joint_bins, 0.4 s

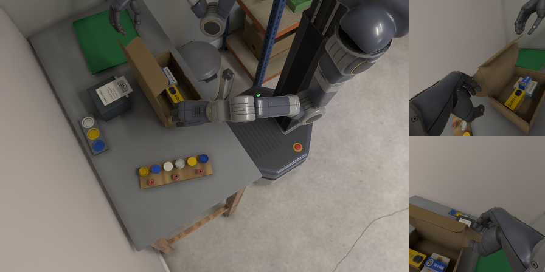R joints 15 27 28 109 34 -103 -17, 478 -312 1061, 18 39 -90, 98 -5 17, 28, tips 14 25 124, 21 68 126, 4 68 126, -13 69 122, -27 70 109. L joints -10 11 0 111 29 -76 -7, 459 14 1000, 4 -40 -92, -87 44 -23, 31, tips 13 -23 123, 24 -70 126, 3 -69 126, -13 -69 122, -27 -71 109. Torso joints 664. Base. Camera 657 458 2026, -18 -31 -93, -85 53 -1

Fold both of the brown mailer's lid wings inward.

150 163 129 40 126 123 114 76 128 128 128 128 128 128 128 128 128 128 128 128 128 128 128 125 151 134 114 113 119 185 79 129 127 129 128 128 128 128 128 128 128 128 128 128 128 128 128 128 128 128
